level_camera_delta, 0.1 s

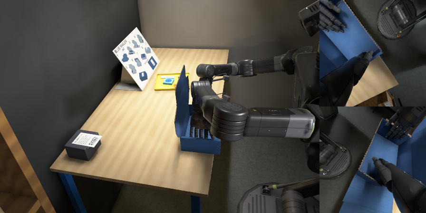R 192 824 1105, 22 95 23, -35 30 -89, 29, tips 56 104 74, 27 144 97, 3 153 103, -18 140 103, -40 123 85. L 108 749 796, -17 57 -81, -11 -82 -55, 25, tips 55 -104 74, 27 -144 97, 4 -145 111, -17 -137 105, -40 -123 85. Base. Camera 1649, -5 57 82, 100 9 0

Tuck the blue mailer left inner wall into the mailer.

R505510507508501494485t500500500i500500500m498473521r499497502l499501499 L500506499516499497501i500500500m499500500r499503502l500500500 B500500500
